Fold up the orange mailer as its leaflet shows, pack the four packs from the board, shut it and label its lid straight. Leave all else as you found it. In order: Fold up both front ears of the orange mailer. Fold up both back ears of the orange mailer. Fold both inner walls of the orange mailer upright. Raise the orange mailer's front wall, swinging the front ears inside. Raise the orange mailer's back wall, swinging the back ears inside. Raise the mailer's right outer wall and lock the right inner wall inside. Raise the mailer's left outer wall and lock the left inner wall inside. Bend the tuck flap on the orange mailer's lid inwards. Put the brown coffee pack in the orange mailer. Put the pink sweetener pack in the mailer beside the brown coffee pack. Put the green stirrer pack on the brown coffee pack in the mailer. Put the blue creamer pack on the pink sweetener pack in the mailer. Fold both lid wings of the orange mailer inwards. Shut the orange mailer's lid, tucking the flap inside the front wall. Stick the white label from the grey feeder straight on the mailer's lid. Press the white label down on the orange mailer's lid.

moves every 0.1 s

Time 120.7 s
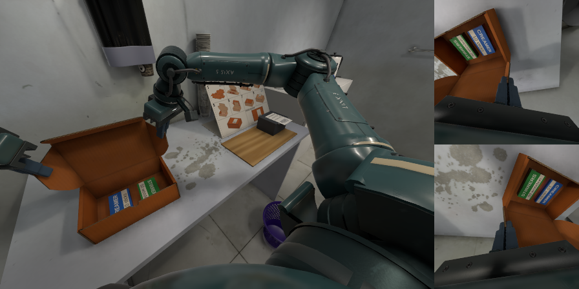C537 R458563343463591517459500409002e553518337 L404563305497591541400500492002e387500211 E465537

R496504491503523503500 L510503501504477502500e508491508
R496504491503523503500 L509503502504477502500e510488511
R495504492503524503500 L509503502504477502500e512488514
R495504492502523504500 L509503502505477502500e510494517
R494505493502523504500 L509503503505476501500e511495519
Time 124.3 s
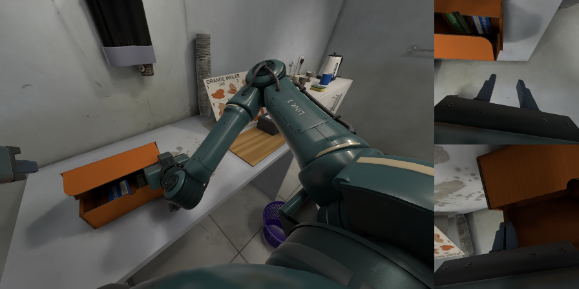C537 R456579334447534578417498444002e531524338 L413544292454563563413482454045e392491201 E465537

L510451508483518513500e516482494
L513459511482520513500
L515470514481521513500
L516483515481521513500
L516497516482521513500
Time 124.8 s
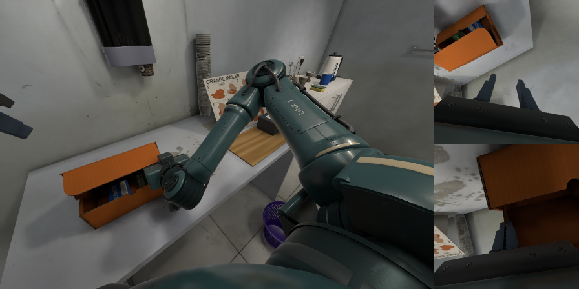C537 R456580334447534578417498444002e531524338 L420528298460573556412453497045e400484203 E465537

L517506517483523513500
L517515517483523512500
L516521516484523512500
L514527514484523511500e505504525
L513532513484524510500e503506525
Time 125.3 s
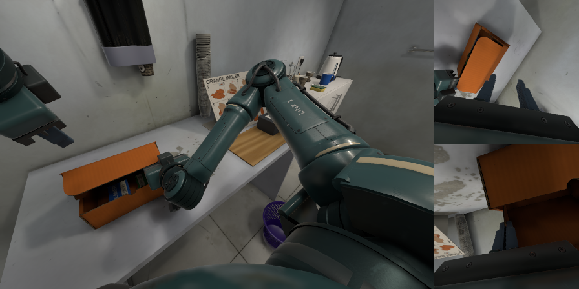C537 R456579334447534578417498444002e531523338 L429538306465580548433443547045e403484218 E465537

L512540512486523509500e501510526
L510549510489519507500e499513526
L506546506493512504500
L501531505497505502500
L499520504
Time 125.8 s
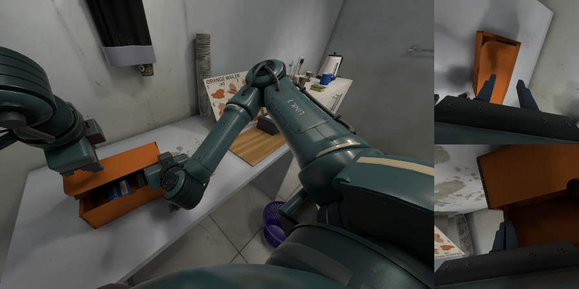C537 R456579334447534578417498444002e531524338 L432557310469584545452445568045e403490229 E465537

L498516503500500500500
L498513502
hold
hold
hold
R500502501499501500514
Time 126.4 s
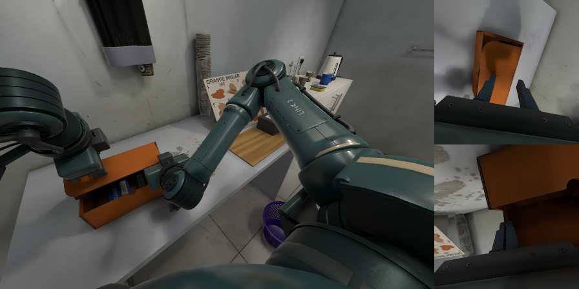C537 R456579334447534578417498444002e531524338 L431562310469584545452445568045e403492231 E465537

hold
R500500500
hold
R504497494499500499500
R511493485497500498500
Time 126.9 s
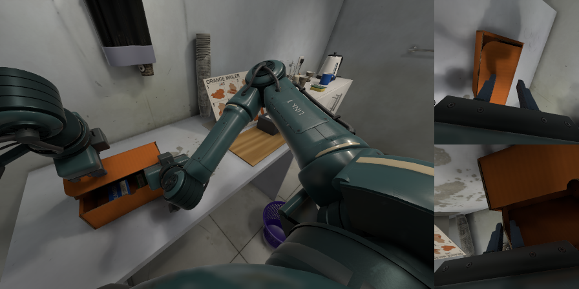C537 R457580333447535578417498445016e531524338 L431562310469584544452446568045e403491231 E465537

R517489483494500496500
R521488490490500493500
R522489501488500491500
R521491508487500490500e545483497
R515492522485499489540e550486494
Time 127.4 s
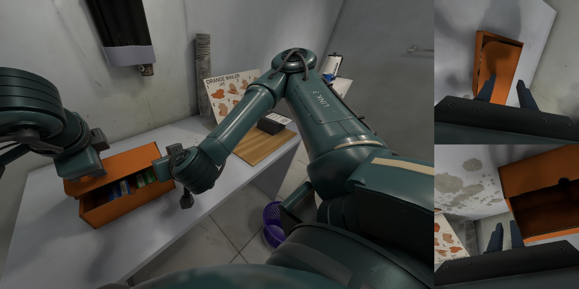C537 R467574330453554570417499445016e546517337 L431562310469584545452446568045e402492231 E465537

R508492541482498488540
R497493551479496487540
R483494551477493486540
R468496539477492485540
R458498525478493486540
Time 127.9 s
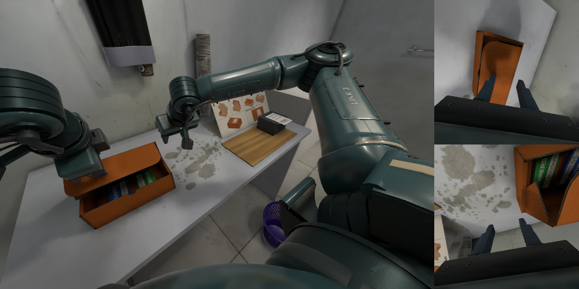C537 R465571351464582544420497440053e556515335 L431562310469584545452445568045e402492231 E465537

R451501512481495486540
R446504502484498487540
R443507493488500488535
R441510487494502492500
R441515484498504495500
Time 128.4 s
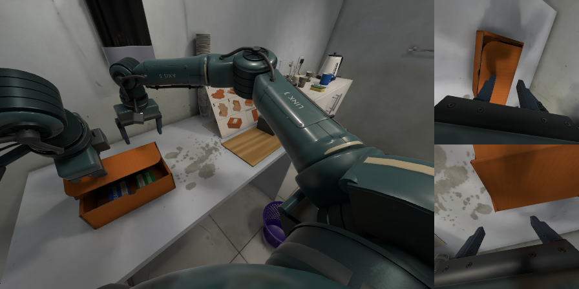C537 R435573354484597515422497437102e517518332 L431562310469584544452446568045e403492231 E465537

R447525484501505497500
R457531486502505498500
R475522492
hold
hold
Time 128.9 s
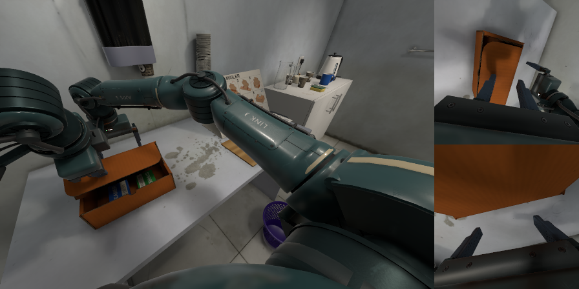C537 R417583349488598517418500442110e496526322 L431562310469584544452446568045e403492231 E465537

R501501500
hold
hold
R500501500
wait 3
R501508500 L500502501
